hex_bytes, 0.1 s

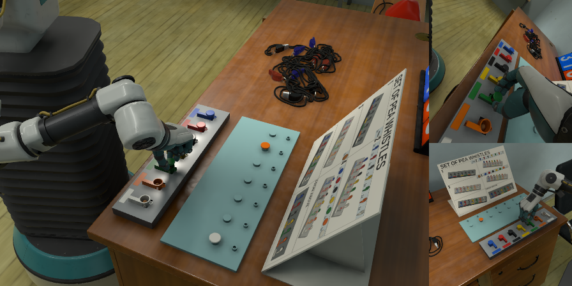R -103 648 672, 2 100 4, 42 -5 91, 18, tips 15 31 124, 24 64 125, 6 64 125, -10 41 61, -21 40 55. Camera 701, 0 66 75, 100 0 0

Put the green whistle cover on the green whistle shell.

8077FC801800800800F67800800800800800800800800800800800800800800800
